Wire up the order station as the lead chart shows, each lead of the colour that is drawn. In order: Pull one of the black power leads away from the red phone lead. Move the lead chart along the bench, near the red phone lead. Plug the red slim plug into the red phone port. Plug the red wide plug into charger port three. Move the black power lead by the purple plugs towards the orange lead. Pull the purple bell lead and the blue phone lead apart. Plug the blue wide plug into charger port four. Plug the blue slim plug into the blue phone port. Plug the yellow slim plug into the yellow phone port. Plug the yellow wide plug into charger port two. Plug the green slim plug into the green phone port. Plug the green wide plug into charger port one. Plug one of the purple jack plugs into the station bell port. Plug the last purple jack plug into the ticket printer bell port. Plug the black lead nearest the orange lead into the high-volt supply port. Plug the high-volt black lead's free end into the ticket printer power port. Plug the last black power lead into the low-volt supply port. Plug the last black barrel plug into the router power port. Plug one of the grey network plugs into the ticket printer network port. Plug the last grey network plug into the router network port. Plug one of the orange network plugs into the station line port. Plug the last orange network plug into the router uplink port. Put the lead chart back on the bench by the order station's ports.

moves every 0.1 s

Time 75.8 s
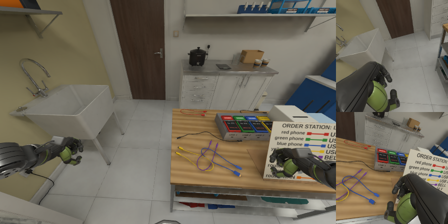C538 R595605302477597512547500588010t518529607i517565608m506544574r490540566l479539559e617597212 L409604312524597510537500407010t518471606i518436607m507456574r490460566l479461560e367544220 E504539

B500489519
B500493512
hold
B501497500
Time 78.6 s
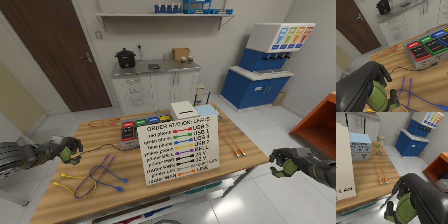C538 R595605302477596512547500588010t518529607i517565608m506544574r490540566l479539559e616597211 L409604312524597510537500407010t518471606i518436607m507456574r490460566l479461560e366544219 E504539

B502491496
hold
hold
hold
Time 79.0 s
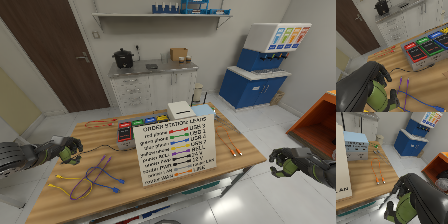C538 R595605302477597512547500588010t518529607i517565608m506544574r490540566l479539559e617597212 L409604312524597510537500407010t518471606i518436607m507456574r490460566l479461560e367544220 E504539

hold
hold
L500505508500502501500
L497512516500504503500
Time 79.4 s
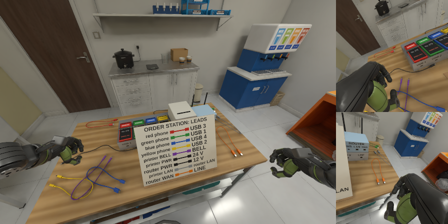C538 R595605302477597512547500588010t518529607i517565608m506544574r490540566l479539559e617597212 L409605313524597509536500407010t518471606i518436607m507456574r490460566l479461560e367544221 E504539

L493519524500505504500
L491523530500506504500
L490527535500507504500
L490529536500507504500
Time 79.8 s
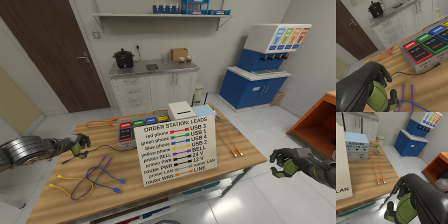C538 R595605302477597512547500588010t518529607i517565608m506544574r490540566l479539559e617597211 L406615325519598507527502404010t518471606i518436607m507456574r490460566l479461560e365549234 E504539

L490529537501506503500
L490529537501505502500
L489529537500504502500
L489528537499503501500
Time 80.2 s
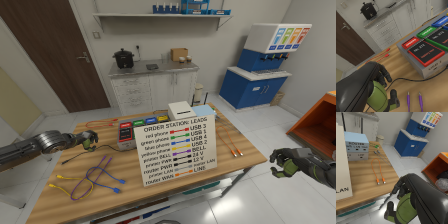C538 R595605302477597512547500588010t518529607i517565608m506544574r490540566l479539559e617597211 L401629341516599505519502402010t518471606i518436607m507456574r490460566l479461560e366557249 E504539

L490528535
L491528531499501499500
L493527522
L496525513
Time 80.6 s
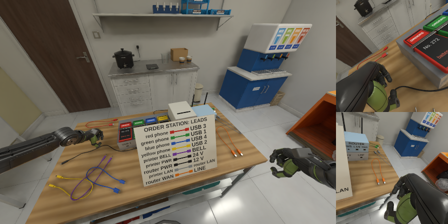C538 R595605302477597512547500588010t518529607i517565608m506544574r490540566l479539559e617597211 L397641354517598503517500401010t518471606i518436607m507456574r490460566l479461560e370565262 E504539

L498521505
L500516500
L500508498
L500501499
